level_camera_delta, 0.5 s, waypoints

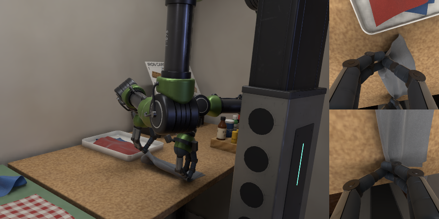R 97 396 925, 11 98 15, 58 -19 79, 0, tips 0 -3 141, 12 3 143, -12 6 145. L -56 359 1063, 3 100 2, 83 -3 56, 0, tips 0 4 142, 12 -7 145, -12 -7 145. Base. Camera 1226, 1 19 98, 100 -6 0

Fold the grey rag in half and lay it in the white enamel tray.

R500500500500500500501t500511494i500493497m500487494 L495501494498514503500t500486493i500511495m500511495 B500499500
